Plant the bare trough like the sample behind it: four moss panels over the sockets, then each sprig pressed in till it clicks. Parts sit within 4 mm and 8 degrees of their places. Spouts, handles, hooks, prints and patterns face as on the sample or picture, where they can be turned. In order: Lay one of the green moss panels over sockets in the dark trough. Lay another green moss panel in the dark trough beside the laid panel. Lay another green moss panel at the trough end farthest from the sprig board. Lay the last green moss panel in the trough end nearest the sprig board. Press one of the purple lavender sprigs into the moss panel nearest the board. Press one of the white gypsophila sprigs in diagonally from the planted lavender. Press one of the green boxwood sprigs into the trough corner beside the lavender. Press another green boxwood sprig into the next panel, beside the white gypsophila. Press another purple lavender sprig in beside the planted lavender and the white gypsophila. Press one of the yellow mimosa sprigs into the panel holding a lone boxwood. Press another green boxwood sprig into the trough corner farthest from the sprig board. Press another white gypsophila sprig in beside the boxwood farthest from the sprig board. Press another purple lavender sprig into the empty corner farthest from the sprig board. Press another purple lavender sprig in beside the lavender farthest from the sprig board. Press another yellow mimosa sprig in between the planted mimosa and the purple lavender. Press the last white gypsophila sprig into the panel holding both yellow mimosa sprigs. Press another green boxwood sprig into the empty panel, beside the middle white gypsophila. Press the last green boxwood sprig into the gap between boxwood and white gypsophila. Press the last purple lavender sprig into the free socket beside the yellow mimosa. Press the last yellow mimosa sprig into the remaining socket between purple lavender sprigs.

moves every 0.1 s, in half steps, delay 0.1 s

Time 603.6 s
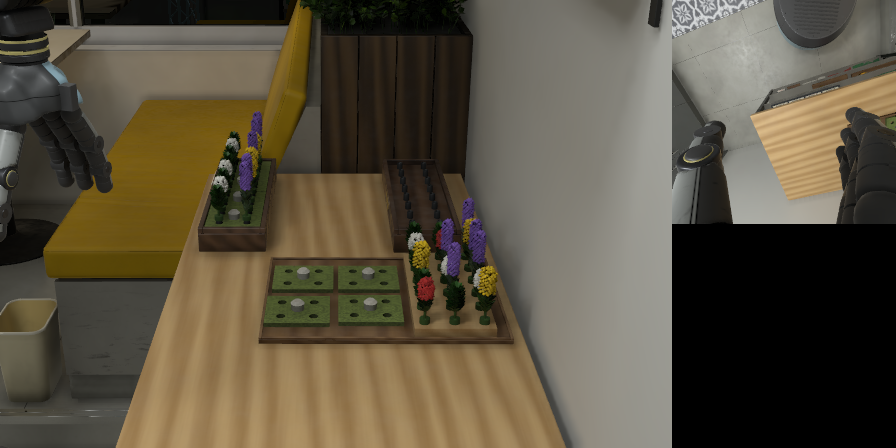C523 R410610518500600500533500594152t500408676i530590678m500590678r470590678e371434544

hold
Ri500503499r500503499
Ri500513494r500513494
Ri500521490r500521490
Ri500528482r500528482
Ri500521485r500521485
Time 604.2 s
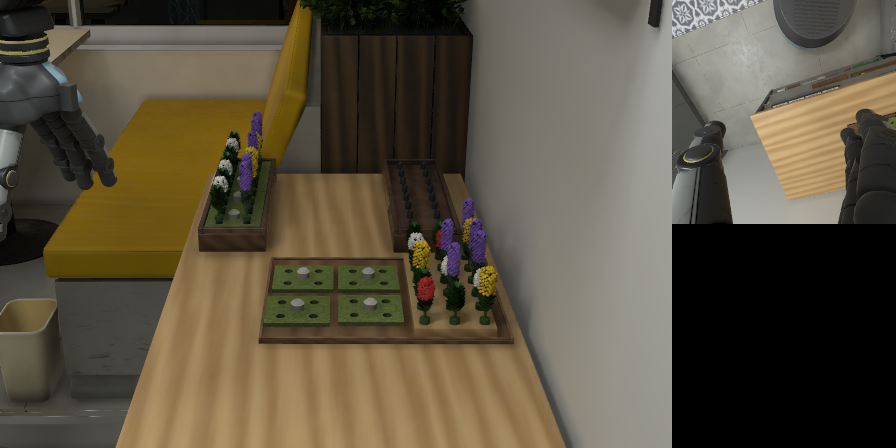C523 R410610518500600500533500594152t500408676i530611668m500590678r470611668e371434544

Ri500512490r500512490
hold
Ri500508494r500508494
Ri500507494r500507494
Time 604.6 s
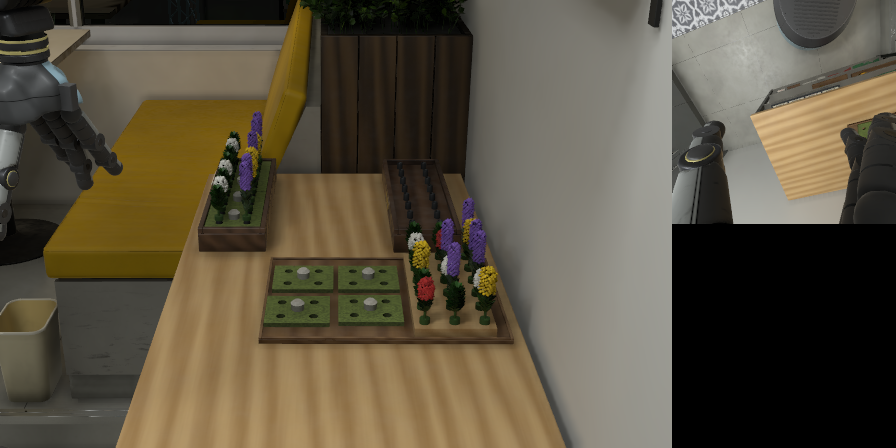C523 R410610518500600500533500594152t500407676i530619662m500590678r470619662e371434544

Rt500504500m500497500
R500502500t500507500m500493500
Rt500510500m500490500
R500502500t500511500m500489500
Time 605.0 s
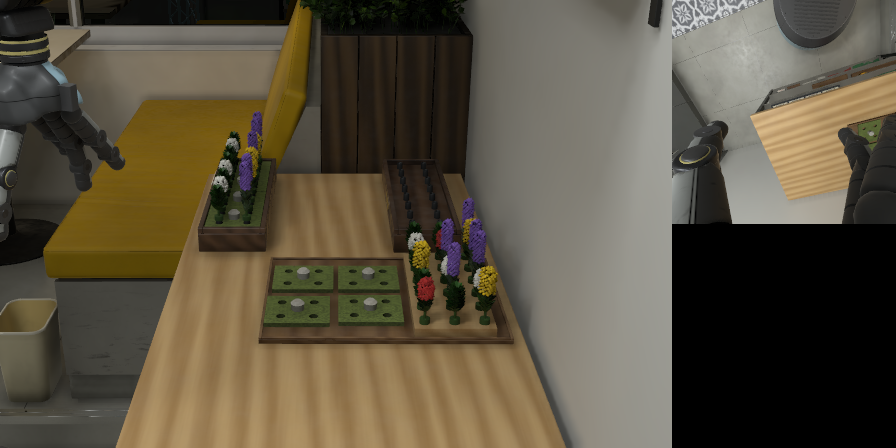C523 R410610518500600500533500594146t500414676i530625657m500583679r470625657e371434544

Rt500510499m500489499
Rt500508499m500489499
Rt500507499m500490499
Rt500506500m500490500
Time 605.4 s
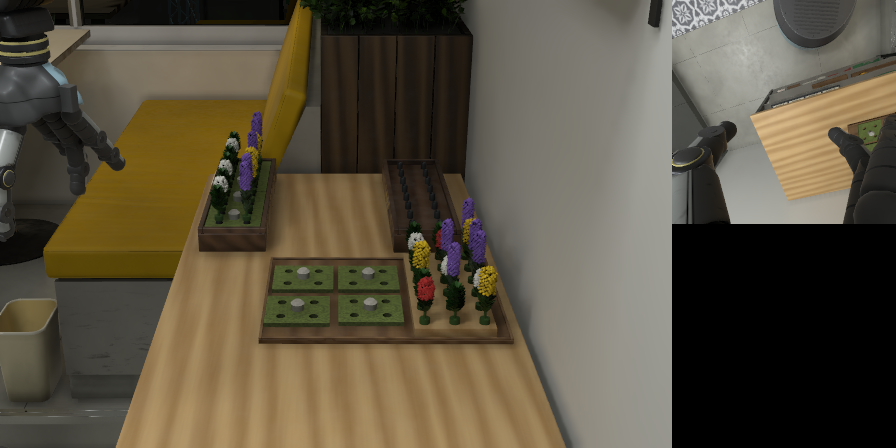C523 R410610518500600500533500594122t500425676i530625657m500569678r470625657e372434544

Rt500507500m500489500
Rt500507500m500488500
R500498500t500508500m500488500e494502503
Rt500509500m500488500e489504507
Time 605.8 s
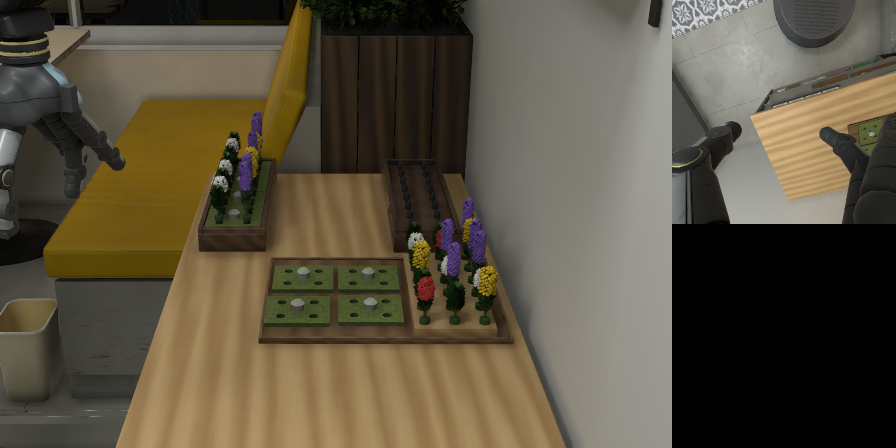C523 R410610518500600500533500594101t500432676i530625657m500556678r470625657e371434544

Rt500509500m500488498e485506510
Rt500509500m500488492e484506512
Rt500509500m500488488e483510513
Rt500509500m500489485e479512516
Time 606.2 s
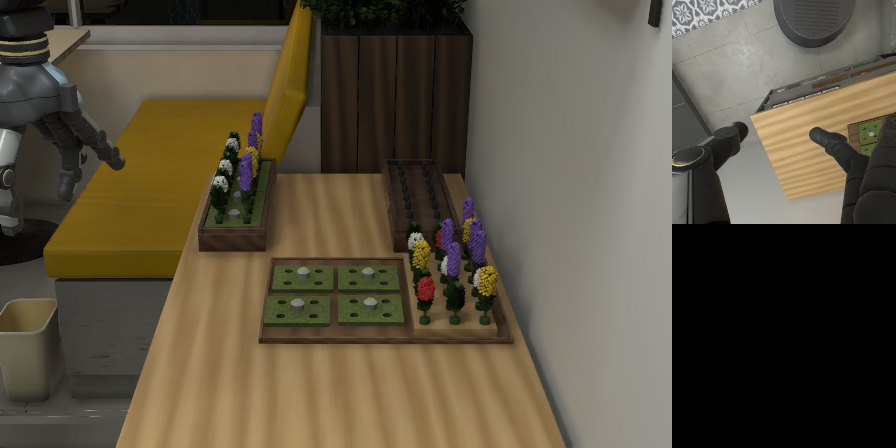C523 R410610518501600500533500594080t500440676i530625657m500543673r470625657e369435546

Rt500510500m500490489e477514517
Rt500510497m500497494e474514517
Rt500511492m500497498e474516517
Rt500511487e476518518
